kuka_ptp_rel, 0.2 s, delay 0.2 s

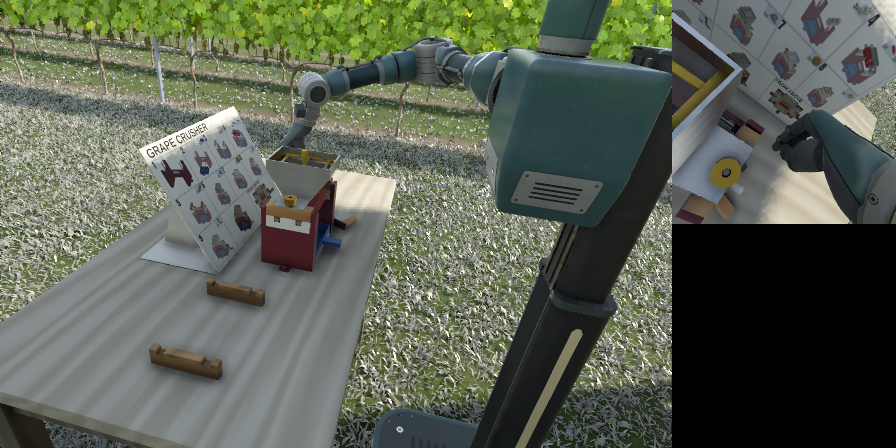R joints 93 64 -108 94 83 -63 31, 523 -318 911, -40 -2 -92, 92 2 -40, 0, tips 16 57 117, 25 53 126, 5 46 122, -10 40 63, -21 39 57. Torso joints 717. Base. Camera 234 674 1325, 16 -86 -48, -97 -22 8

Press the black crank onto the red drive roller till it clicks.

PTP_REL {A1 0.20, A2 7.58, A3 1.10, A4 8.35, A5 -4.04, A6 1.86, A7 6.79}
GRIP(41.2)
SET_thumb({thumb_x 0.1, thumb_y -4.6, thumb_z -0.6})
SET_index({index_x -0.8, index_y 3.4, index_z -1.1})
SET_middle({middle_x -1.0, middle_y 3.5, middle_z -0.7})
SET_ring({ring_x -0.5, ring_y -0.1, ring_z 0.9})
SET_little({little_x 0.0, little_y -0.1, little_z 1.6})
